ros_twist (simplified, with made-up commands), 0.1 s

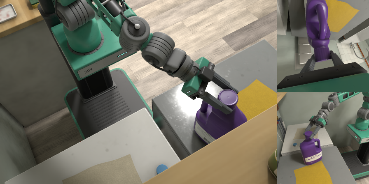R 679 241 273, 69 50 -52, -59 81 0, 56. Camera 932 -140 1007, -49 20 -85, 49 87 -8

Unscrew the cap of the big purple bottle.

twist: {linear: {x: -0.002, y: 0.000, z: -0.009}, angular: {x: 0.03, y: 0.01, z: 0.68}}
gripper: {position: 0.044}
